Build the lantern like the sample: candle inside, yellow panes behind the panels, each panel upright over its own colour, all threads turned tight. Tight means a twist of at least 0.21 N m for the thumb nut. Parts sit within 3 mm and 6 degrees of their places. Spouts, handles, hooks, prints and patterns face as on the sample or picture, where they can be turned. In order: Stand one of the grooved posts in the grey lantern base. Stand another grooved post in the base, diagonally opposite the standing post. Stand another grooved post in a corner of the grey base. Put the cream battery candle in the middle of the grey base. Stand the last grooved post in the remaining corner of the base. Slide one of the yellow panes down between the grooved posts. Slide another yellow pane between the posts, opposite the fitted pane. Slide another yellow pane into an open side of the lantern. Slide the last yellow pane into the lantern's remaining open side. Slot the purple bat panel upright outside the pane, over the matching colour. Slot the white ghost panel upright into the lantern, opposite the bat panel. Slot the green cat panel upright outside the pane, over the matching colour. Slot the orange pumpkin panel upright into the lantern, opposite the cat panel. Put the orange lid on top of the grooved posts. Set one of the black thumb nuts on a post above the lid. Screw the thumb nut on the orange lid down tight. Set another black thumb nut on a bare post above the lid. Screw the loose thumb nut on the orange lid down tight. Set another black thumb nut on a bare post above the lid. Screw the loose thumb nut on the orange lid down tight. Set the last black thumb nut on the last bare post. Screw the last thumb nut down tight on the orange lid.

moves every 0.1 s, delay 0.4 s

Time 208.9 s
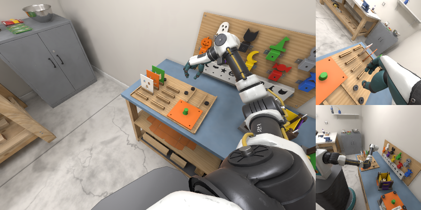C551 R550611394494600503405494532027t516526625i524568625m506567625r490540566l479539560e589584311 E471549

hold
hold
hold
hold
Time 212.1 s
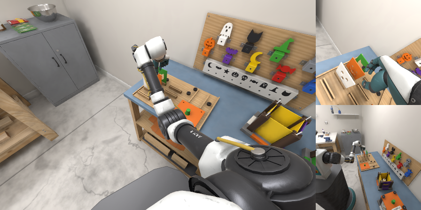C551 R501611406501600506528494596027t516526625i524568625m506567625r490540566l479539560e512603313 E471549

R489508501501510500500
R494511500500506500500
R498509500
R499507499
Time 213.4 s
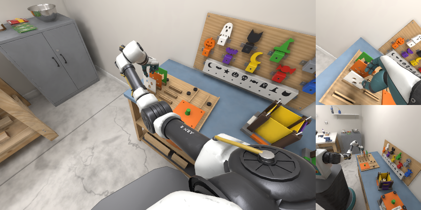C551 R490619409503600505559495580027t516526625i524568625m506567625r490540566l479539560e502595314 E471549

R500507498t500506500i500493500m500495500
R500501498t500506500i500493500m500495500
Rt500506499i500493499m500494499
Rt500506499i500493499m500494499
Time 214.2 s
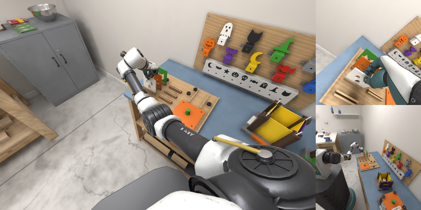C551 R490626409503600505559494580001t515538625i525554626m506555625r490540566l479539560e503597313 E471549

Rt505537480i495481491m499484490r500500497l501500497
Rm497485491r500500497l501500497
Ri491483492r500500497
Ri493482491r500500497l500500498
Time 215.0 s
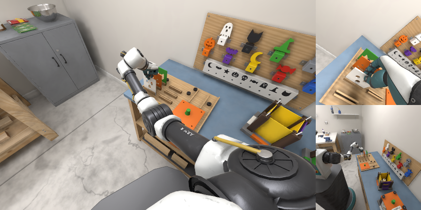C551 R490626409503600505559494580000t515541624i521554625m507554624r490540560l479539555e503597313 E471549

hold
hold
hold
hold
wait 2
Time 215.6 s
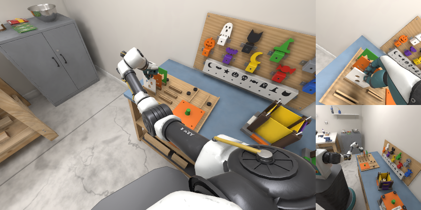C551 R490626409503600505559494580000t516541624i525553625m508553624r491541558l479538554e503597313 E471549

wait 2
R500488499
R500477499
R499464499
R499457498
R499451498
R500449498
R500451499
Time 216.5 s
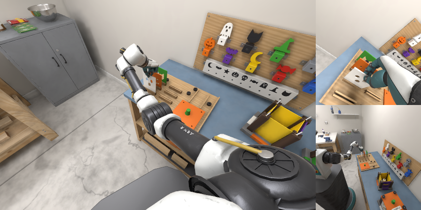C551 R490618409503600505559494580000t516541624i525553625m508554624r491541558l479538554e502595314 E471549

R500456499
R500465499
R500476498
R500487498
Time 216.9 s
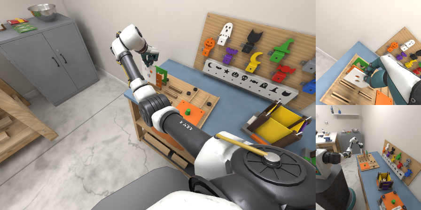C551 R490599409503600505559494580000t516541624i525553625m508554624r491541558l479538554e499586318 E471549

hold
hold
hold
B500500497
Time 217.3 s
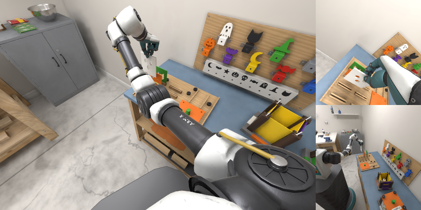C551 R490588409503600505559495581000t516541624i525553625m508554624r491541558l479538554e498580321 E471549

B500500487
B500500473
B500500459
B501500447
B501501436
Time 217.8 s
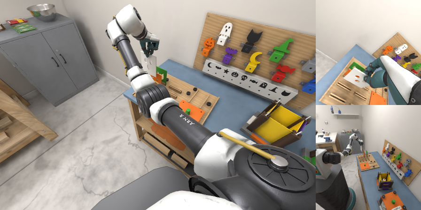C551 R490588409503600505559494580000t516541624i525553625m508554624r491541558l479538554e498580321 E471549

B500501430
B500500426
B501500425
B501501428
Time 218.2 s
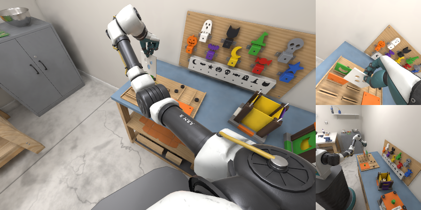C551 R490588409503600505559495580000t516541624i525553625m508554624r491541558l479538554e498580321 E471549

R499498499 B500501434
B500500441
B501500451
B501500465
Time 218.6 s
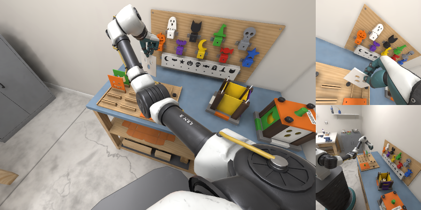C551 R490588409503600505559495580000t516541624i525553625m508554624r491541558l479538554e498580321 E471549

B500500478
hold
hold
hold
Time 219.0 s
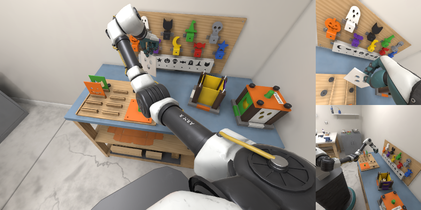C551 R490588409502600505559495581000t516541624i525553625m508554624r491541558l479538554e498580321 E471549

hold
hold
R501487498500499500500
R503476498500497500500
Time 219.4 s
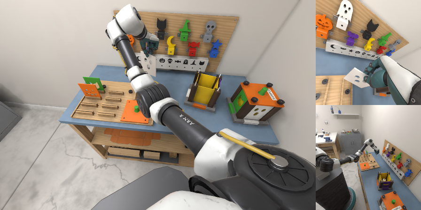C551 R490588409503600505559495581000t516541624i525553625m508554624r491541558l479538554e498580321 E471549

R511475497500491500500
R520484496500485500500
R525491496500482500500
R526495496500481500500
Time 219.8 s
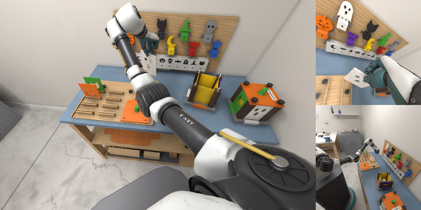C551 R491584409503600505558494582000t516541624i525553625m508554624r491541558l479538554e498578321 E471549

R526497496500480500500
R525498496500480500500
R525497496500480500500
R526497496500480500500
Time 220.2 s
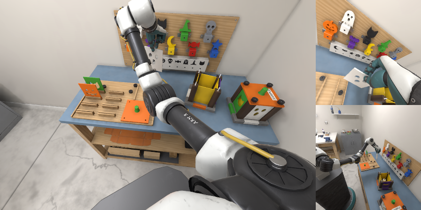C551 R500580408501600505536495593000t516541624i525553625m508554624r491541558l479538554e506584323 E471549

R526497496500480500500
R526498495500480500500
R526497496500480500500
R526497496500480501500
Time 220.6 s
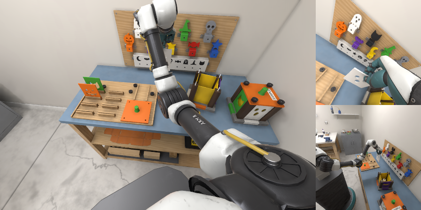C551 R511579407500600505508495600000t516541624i525553625m508554624r491541558l479538554e520589326 E471549

R525497496500480501500
R525497496500481500500
R525497496500480500500
R525497496500480501500
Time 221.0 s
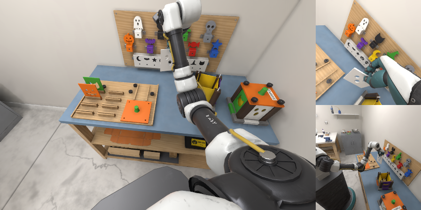C551 R522579406498600505479495598000t516541624i525553625m508554624r491541558l479538554e539590327 E471549

R525497496500480501500
R526497496500480501500
R525497496500481501500
R525498496500481500500
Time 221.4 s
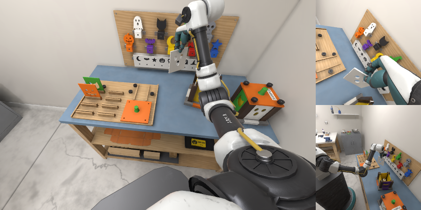C551 R532579405497600504452495588000t516541624i525553625m508554624r491541558l479538554e558587327 E471549

R525497497501480500500
R525497497501480501500
R526497496500480501500
R525499495500480500500
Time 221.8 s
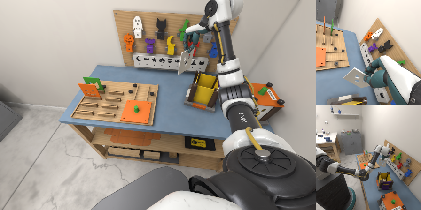C551 R543579404496600503429495571000t516541624i525553625m508554624r491541558l479538554e571580325 E471549

R522505496500482500500
R518511497500485500500
R511515497500491499500
R505515497500496499500
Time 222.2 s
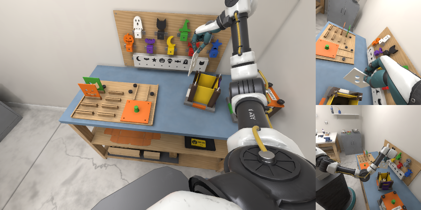C551 R554579403494600502412494547000t516541624i525553625m508554624r491541558l479538554e575573325 E471549

R502512497
R500507498
R499504498
R499502498
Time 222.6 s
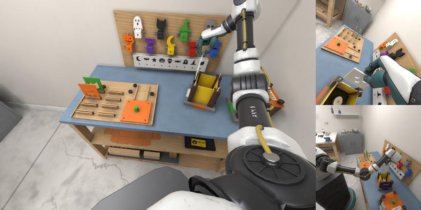C551 R559585402494600501406494534000t516541624i525553625m508554624r491541558l479538554e575572326 E471549

R499500498
hold
hold
hold
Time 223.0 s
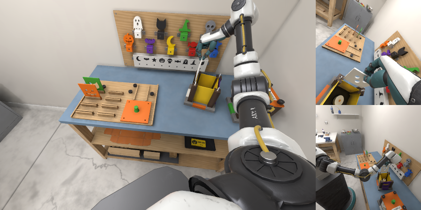C551 R559588402494600501406494534000t516541624i525553625m508554624r491541558l479538554e576573325 E471549

hold
R499499498
R499500499500502500500
R499500499500503500500
hold
R499499498500501500500
R499500498
R499500498
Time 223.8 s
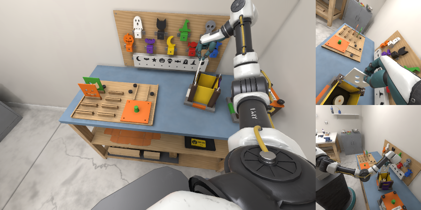C551 R559588403494600501407494536000t516541624i525553625m508554624r491541558l479538554e576574324 E471549

R500500498
R500501498
R500501498
R499501498
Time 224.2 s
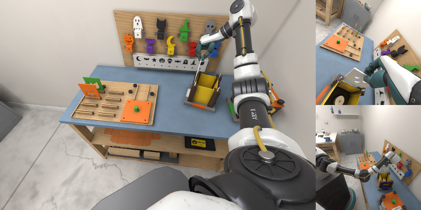C551 R559589403494600501407494537000t516541624i525553625m508554624r491541558l479538554e577574324 E471549

R499502498
hold
R500499498
hold
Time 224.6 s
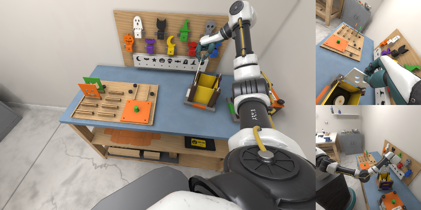C551 R559590403494600501407494537000t516541624i525553625m508554624r491541558l479538554e577575324 E471549

hold
hold
R499507497501501500500
R499516497
R500526497
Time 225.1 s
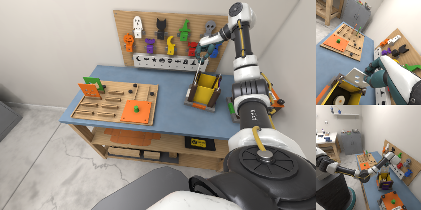C551 R559591403494600501407494537000t516541624i525553625m508554624r491541558l479538554e577575324 E471549

R500531498
R499536498
R499536499
R499531499
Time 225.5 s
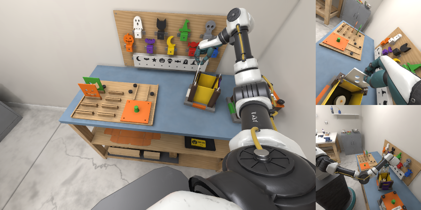C551 R559598403494600502408494538000t516541624i525553625m508554624r491541558l479538554e580578321 E471549

R499523498
R500515497
R500510498
hold
